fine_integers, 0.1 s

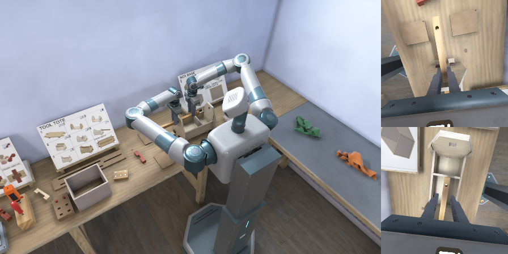R 592 -97 1069, 0 0 -100, -100 3 0, 38. L 596 42 1042, 0 0 -100, 100 -3 0, 17. Base. Camera -550 711 2342, 57 -40 -71, -55 -83 3
59222,-9687,106912,21852,-22543,22,3821,59585,4246,104226,-22493,-21878,-40,1719,0,0,0

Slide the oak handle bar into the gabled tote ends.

59203,-9676,106762,21855,-22547,17,3821,59496,4184,104427,-22540,-21915,31,16,7,12,2
